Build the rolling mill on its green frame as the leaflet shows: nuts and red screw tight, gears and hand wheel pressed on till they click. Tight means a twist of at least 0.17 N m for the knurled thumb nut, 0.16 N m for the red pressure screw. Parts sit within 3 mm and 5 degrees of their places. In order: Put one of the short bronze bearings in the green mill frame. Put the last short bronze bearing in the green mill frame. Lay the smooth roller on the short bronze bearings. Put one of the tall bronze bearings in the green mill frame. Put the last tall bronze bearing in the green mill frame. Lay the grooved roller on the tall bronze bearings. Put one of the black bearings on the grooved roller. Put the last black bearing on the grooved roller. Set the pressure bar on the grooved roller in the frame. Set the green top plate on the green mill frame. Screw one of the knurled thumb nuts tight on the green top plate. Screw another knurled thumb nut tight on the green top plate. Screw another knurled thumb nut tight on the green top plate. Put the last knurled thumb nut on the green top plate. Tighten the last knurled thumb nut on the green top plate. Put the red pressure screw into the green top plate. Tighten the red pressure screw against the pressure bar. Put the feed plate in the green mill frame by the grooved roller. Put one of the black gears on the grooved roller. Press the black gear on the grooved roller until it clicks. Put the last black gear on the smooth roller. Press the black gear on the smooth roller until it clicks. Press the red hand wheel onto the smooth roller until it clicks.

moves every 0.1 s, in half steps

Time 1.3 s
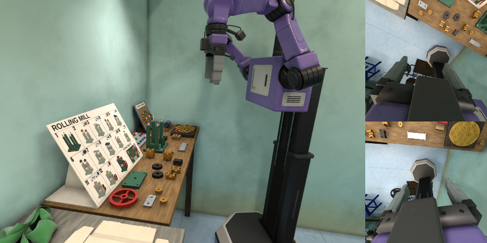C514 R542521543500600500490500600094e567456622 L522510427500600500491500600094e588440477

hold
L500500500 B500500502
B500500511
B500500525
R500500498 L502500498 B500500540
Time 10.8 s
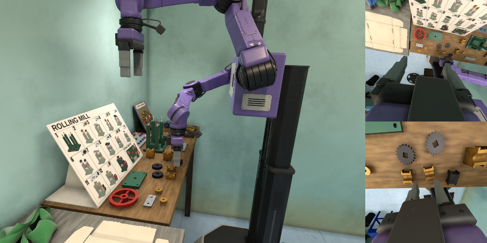C514 R495603460500600500500500600041e514531540 L457510422500600500516500599094e534440453

hold
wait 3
R491492506500498500500
R481486512498496501500
R466482522498492501500e495496519
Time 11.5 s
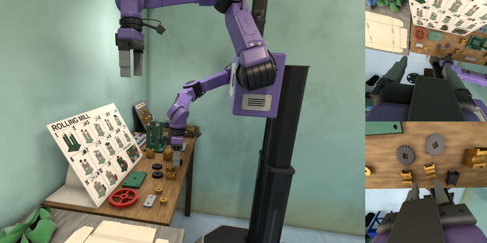C514 R494602461500600500499500600041e514531541 L457510422500600500516500599094e534440453

R457486528498490501500e494494522
R465500525500490500500
R476514516
R491518506
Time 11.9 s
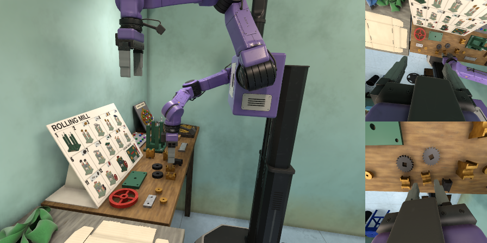C514 R488601465500600500495500600041e513530543 L457510422500600500516500599094e534440453

hold
R500506500500500500500
hold
hold
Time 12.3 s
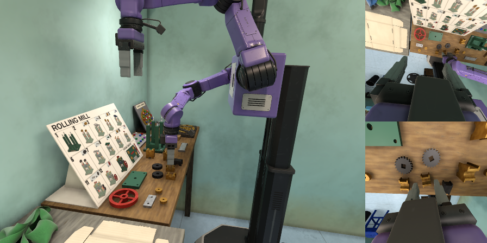C514 R488603465500600500494500600041e513531543 L457510422500600500516500599094e534440453

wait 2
R500508500
R500518500
R500528500
R501532502
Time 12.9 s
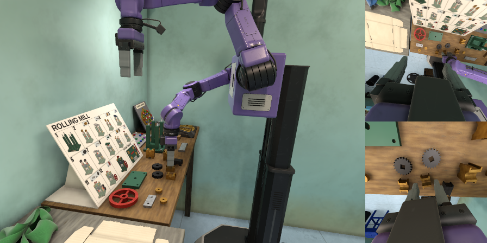C514 R488605465500600500494500600041e514532543 L457510422500600500516500599094e534440453

R501534502
R503532501
R500522500
hold
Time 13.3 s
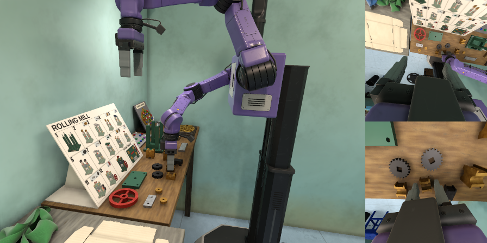C514 R488610465500600500494500600041e515534542 L457510422500600500516500599094e534440453

hold
hold
R502500499500500500472
hold
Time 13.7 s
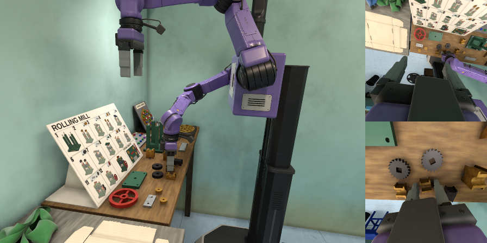C514 R488611465500600500494500600032e515534542 L457510422500600500516500599094e534440453

hold
hold
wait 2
R500482500
R497462503
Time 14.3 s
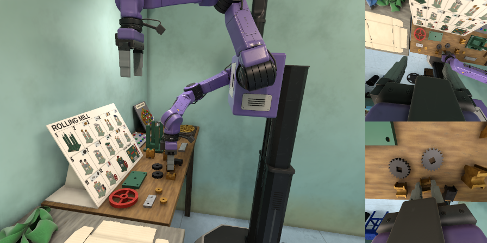C514 R488610465500600500494500600026e515534541 L457510422500600500516500599094e534440453

R481436518500502500500
R463420536500506500500
R445414556500508500500
R430414569500510500500e481456555
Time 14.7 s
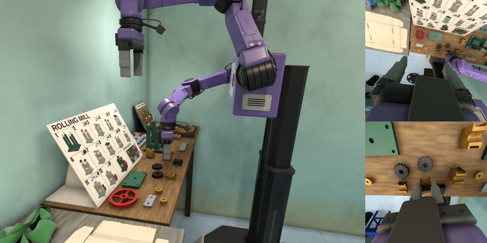C514 R482598470500600499497500600026e512528547 L457510422500600500516500599094e534440453

R421416577500512500500
R418418580502512499500
R417418583502512499500
R419418582500512500500
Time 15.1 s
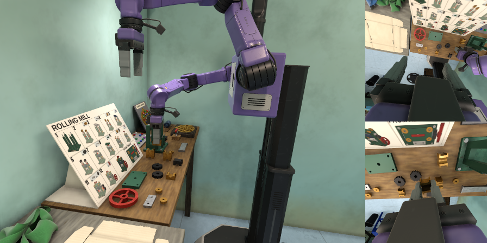C514 R470585483500600500503500600026e509521555 L457510422500600500516500599094e534439453

R425418588500512500500
R435420595500512500500
R456424606500514500500
R478430617500514500500e512464590
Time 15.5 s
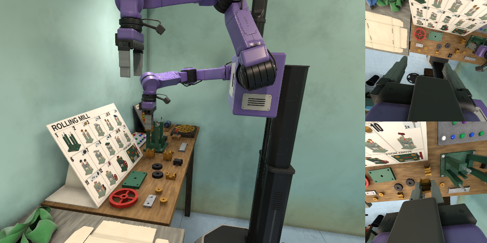C514 R460573498500600499510501599026e509513564 L457510422500600500516500599094e534439453

R499438623500512500500e522470603
R514450621502512499500e531478606
R520480598
R517512569501506497500
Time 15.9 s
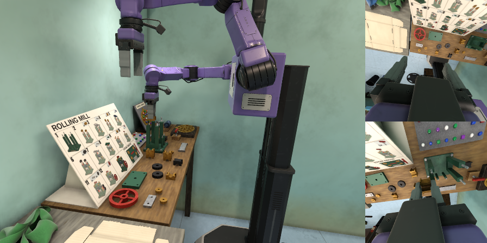C514 R461566515499600499516501599026e513509580 L457510422500600500516500599094e534439453

R510536537
R504546516
R501536504
hold
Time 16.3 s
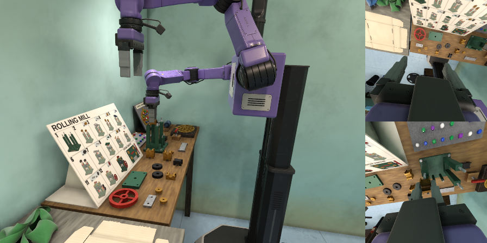C514 R462572518501600500517500599026e514512584 L457510422500600500516500599094e534439453

hold
hold
hold
hold
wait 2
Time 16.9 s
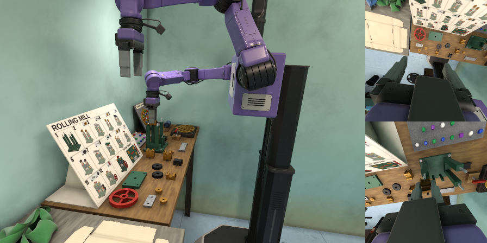C514 R462573518500600500517500599026e514513584 L457510422500600500516500599094e534439453

hold
R498504501499500503508
R496508501
R496514501
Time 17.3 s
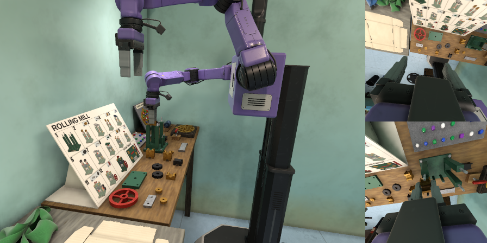C514 R462574518500600499517501599026e515513584 L457510422500600500516500599094e534439453

R498520501
R500530500501500502500
R499538498501500504500
R500540500503500518500
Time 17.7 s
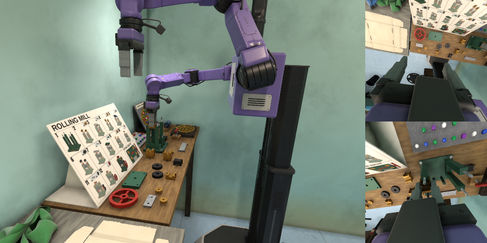C514 R462579519498600500517500599026e515515584 L457510422500600500516500599094e534439453

R500534500506500532500
R500528500506500543500
R500522500508500546500e520522529
R500522500508500548500e519522525
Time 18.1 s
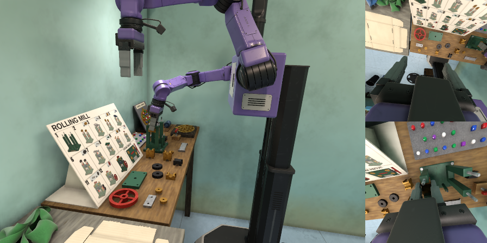C514 R461583519479598503517500599026e517518587 L457510422500600500516500599094e534439453

R499518498508500548500e514516518
R499518498509500550500e512514514
R499516498507500549500
R500514500507500551500
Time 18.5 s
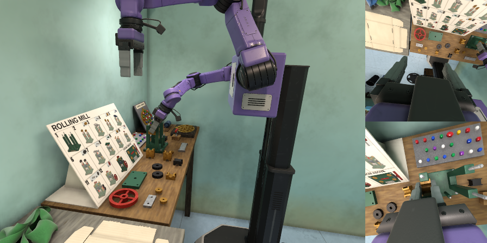C514 R461586519454588508517500598026e519520590 L457510422500600500516500599094e534439453

R500514500507500549500
R502514499509500550500
R501514497508500546500
R501520497506500536500
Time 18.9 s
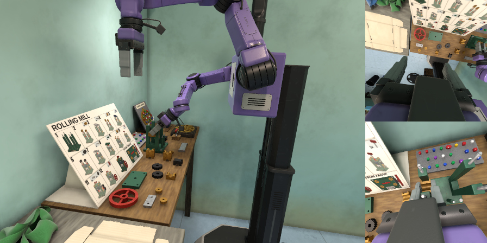C514 R461588519430570512517501598026e519522589 L457510422500600500516500599094e534439453

R501528497
R501538497502500510500e503526490
R501540497e505530491
R501540497e505528491
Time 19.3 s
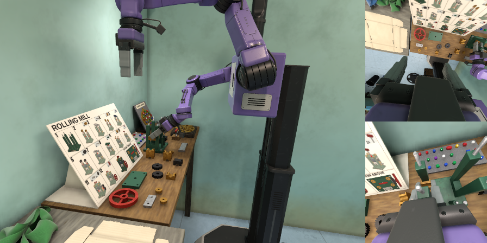C514 R461594519425565513518501598026e519526587 L457510422500600500516500599094e534439453

R501536497
R501526497
hold
hold
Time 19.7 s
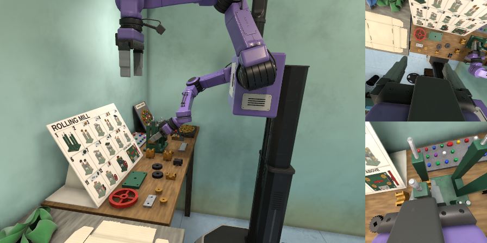C514 R461598519425565513518501598026e520528586 L457510422500600500516500599094e534439453

hold
hold
R500500500500500500510
R500496500500500500506
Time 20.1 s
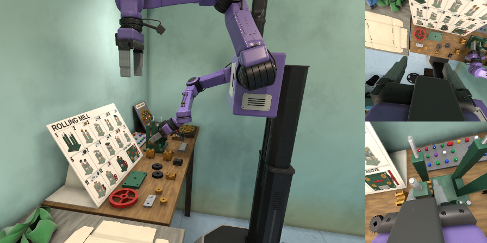C514 R461598518425565513518501598036e520529586 L457510422500600500516500599094e534439453

R501478502
R501456502499500498500
R501436502497500486500
R501426502494500470500e499454524
